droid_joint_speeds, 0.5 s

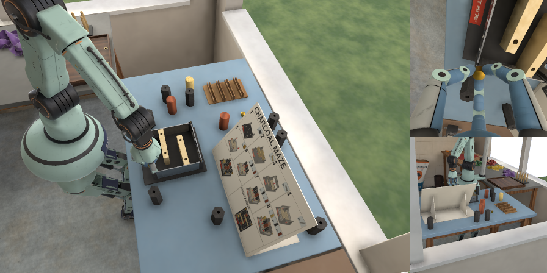R joints 47 7 122 10 46 -39, 247 -272 112, -1 2 -100, 97 -25 -1, 14, tips 0 -15 146, 14 8 145, -13 7 145. Torso joints 238. Base. Camera 321 -721 932, 14 53 -84, 97 -24 1

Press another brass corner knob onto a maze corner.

[0.03, 0.06, -0.01, 0.01, -0.04, -0.04, 1.00, 0.000, 0.000, -0.002, -0.001, 0.001, -0.002, 0.000, 0.000, 0.000, 0.000, 0.000, 0.000, 0.000]
